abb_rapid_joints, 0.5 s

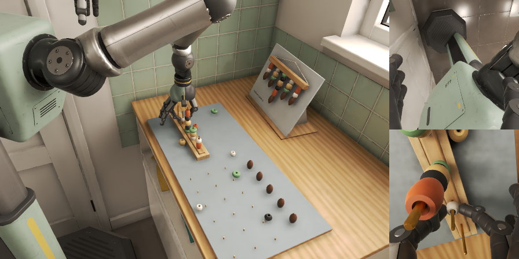R joints -45 128 21 122 -51 9 26, 420 -354 65, -2 2 -100, -50 87 3, 13, tips 0 -18 145, 23 78 145, 0 13 146, -23 79 145. L joints 162 -12 -95 82 -65 84 -127, 227 -169 481, -22 3 -98, -82 -55 16, 126, tips 0 76 145, 23 -74 147, 0 -74 147, -23 -74 147. Torso joints 755. Camera -411 -705 728, 73 27 -63, 35 -94 1
T_ROB_R: MoveAbsJ [-44.9,127.5,21.1,121.9,-51.3,8.8,26.2], vmax, fine, tool0;
T_ROB_R: g_MoveTo 12.6;
T_ROB_R: Set_thumb [0.0,-17.7,144.7];
T_ROB_R: Set_index [23.0,77.5,145.2];
T_ROB_R: Set_middle [0.0,12.5,146.2];
T_ROB_R: Set_ring [-23.0,78.7,144.9];
T_ROB_L: MoveAbsJ [161.7,-11.6,-94.8,81.9,-65.3,84.3,-126.5], vmax, fine, tool0;
T_ROB_L: g_MoveTo 126.1;
T_ROB_L: Set_thumb [0.0,75.7,144.9];
T_ROB_L: Set_index [23.0,-74.1,146.5];
T_ROB_L: Set_middle [0.0,-74.1,146.5];
T_ROB_L: Set_ring [-23.0,-74.1,146.5];
Set_torso [755.0];

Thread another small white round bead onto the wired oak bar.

T_ROB_R: MoveAbsJ [-46.7,127.6,21.1,121.6,-49.8,7.2,25.6], vmax, fine, tool0;
T_ROB_R: g_MoveTo 0.0;
T_ROB_R: Set_thumb [0.0,-9.1,141.6];
T_ROB_R: Set_index [23.0,78.3,144.7];
T_ROB_R: Set_middle [0.0,2.0,142.4];
T_ROB_R: Set_ring [-23.0,78.2,144.9];
T_ROB_L: MoveAbsJ [161.6,-11.5,-94.8,82.0,-65.3,84.3,-126.5], vmax, fine, tool0;
